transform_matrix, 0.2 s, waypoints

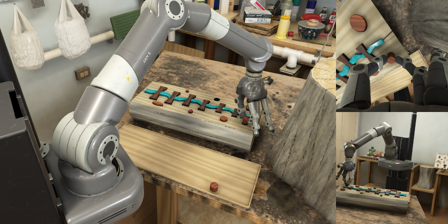R 709 95 147, 0 -3 -100, -12 -99 3, 19, tips 0 -24 176, 30 108 170, 0 18 178, -30 96 176. Base. Camera -34 -510 794, 43 70 -57, 85 -52 0
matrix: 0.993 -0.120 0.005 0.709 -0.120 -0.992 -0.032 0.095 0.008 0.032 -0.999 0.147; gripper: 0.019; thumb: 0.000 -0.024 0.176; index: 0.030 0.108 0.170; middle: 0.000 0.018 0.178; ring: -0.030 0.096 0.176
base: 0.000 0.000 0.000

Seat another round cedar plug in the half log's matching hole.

matrix: 0.993 -0.121 0.005 0.708 -0.120 -0.992 -0.032 0.096 0.009 0.032 -0.999 0.141; gripper: 0.004; thumb: 0.000 -0.015 0.173; index: 0.030 0.109 0.170; middle: 0.000 0.005 0.173; ring: -0.030 0.095 0.176
